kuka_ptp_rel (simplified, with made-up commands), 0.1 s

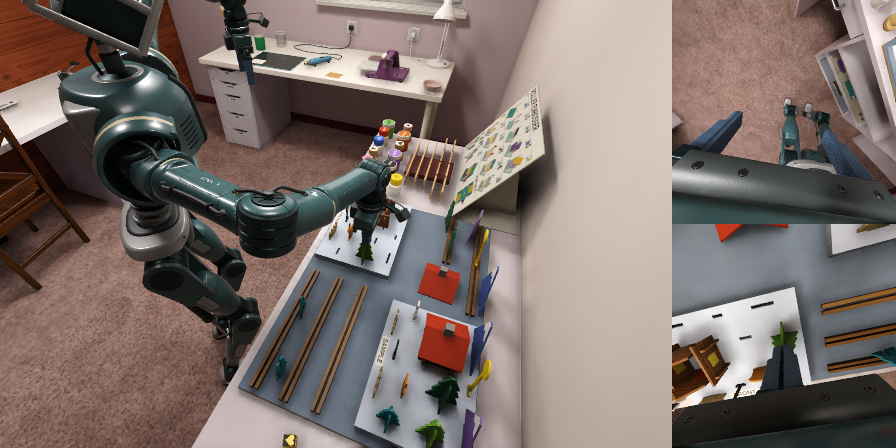R joints 100 62 -114 95 -86 75 77, 468 -359 969, 0 0 -100, -71 -70 0, 2. L joints -19 129 42 120 130 -85 49, 336 245 1201, 0 0 -100, 0 -100 0, 110. Torso joints 458. Base. Camera 162 -848 1601, 29 64 -71, 91 -40 0

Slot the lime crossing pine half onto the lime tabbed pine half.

R: PTP_REL {A1 0.62, A2 0.30, A3 0.28, A4 0.51, A5 0.10, A6 0.76, A7 0.19}
R: GRIP(0.0)
L: PTP_REL {A1 0.24, A2 -0.24, A3 -0.05, A4 0.21, A5 -0.03, A6 -0.09, A7 0.06}
